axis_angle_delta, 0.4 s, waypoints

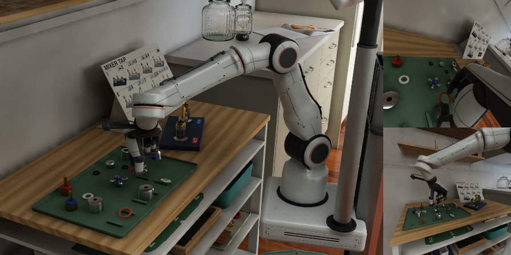R 564 237 92, 0 1 -100, 44 -90 -1, 17, tips 24 39 155, 24 93 156, 9 62 95, -14 59 85, -31 57 77. Base. Camera 106 1601 857, 19 -90 -40, -98 -21 1

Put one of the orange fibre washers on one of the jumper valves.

position: -0.5 -9.9 2.3; rotation: -0.97 0.13 -0.22 0.7; gripper: 0.2; thumb: 0.0 0.3 -0.1; index: 0.0 -0.5 -0.1; middle: 0.0 0.1 -0.3; ring: 0.0 0.1 -0.3; little: 0.1 0.1 -0.2
base: 0.0 0.0 0.0
